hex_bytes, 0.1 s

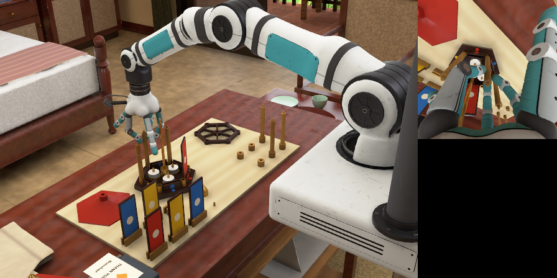R -219 729 1339, -1 100 0, 79 0 62, 21, tips 0 -19 147, 110 -36 132, 11 15 146, -11 14 146, -112 -36 130. Base. Camera 875, -2 49 87, 100 4 0

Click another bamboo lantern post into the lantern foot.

7F780B72C800800800D758008008007F380080D800800800800800800800800800800800800
